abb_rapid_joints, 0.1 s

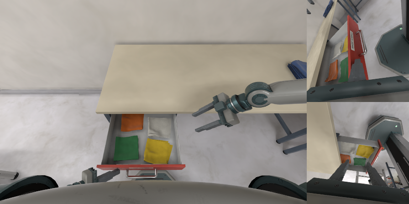R joints 108 64 -141 134 93 -28 -36, 392 -207 960, 0 58 -82, -100 0 0, 69. L joints -37 58 -38 125 -7 -10 153, 206 193 745, 44 -64 -63, -82 0 -57, 0. Torso joints 795. Base. Head 0 55. Camera 123 0 1510, 57 0 -82, 0 -100 0
T_ROB_R: MoveAbsJ [108.1,64.4,-141.1,134.1,92.6,-28.3,-35.7], vmax, fine, tool0;
T_ROB_R: g_MoveTo 68.6;
T_ROB_L: MoveAbsJ [-37.0,58.4,-37.7,124.7,-6.6,-9.6,152.7], vmax, fine, tool0;
T_ROB_L: g_MoveTo 0.0;
Set_torso [795.4];
Set_base [0.0,0.0,0.0];
Set_head [0.0,55.0];

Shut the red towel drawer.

T_ROB_R: MoveAbsJ [107.9,64.3,-141.1,133.9,92.8,-28.2,-35.9], vmax, fine, tool0;
T_ROB_L: MoveAbsJ [-32.6,59.0,-39.7,124.3,-2.9,-10.6,151.4], vmax, fine, tool0;
T_ROB_L: g_MoveTo 0.3;
